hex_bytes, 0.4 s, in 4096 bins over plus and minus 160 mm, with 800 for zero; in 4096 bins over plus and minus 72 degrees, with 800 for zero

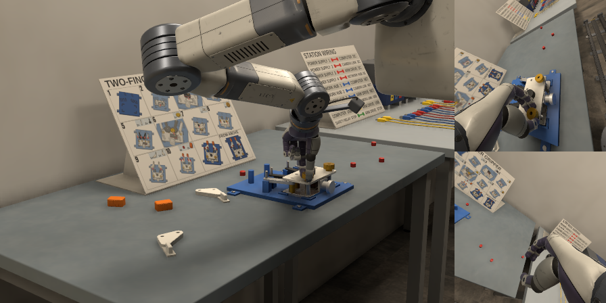R 513 103 1615, 0 100 0, -72 0 69, 33, tips 15 23 124, 24 71 125, 7 70 125, -10 40 66, -21 39 60. L 174 369 1285, 0 100 0, -2 0 -100, 17, tips 16 -30 124, 24 -63 125, 6 -62 125, -10 -40 63, -21 -39 57. Base. Camera 1233, 0 24 97, 100 2 0

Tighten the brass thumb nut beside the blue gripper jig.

800800800800800800A8C8008008008008008008008008008008008008008008007FA8008047FF7FF949FB880979B7B67ED8387E57F982A7E68028037D37FA7FF7D5800800800
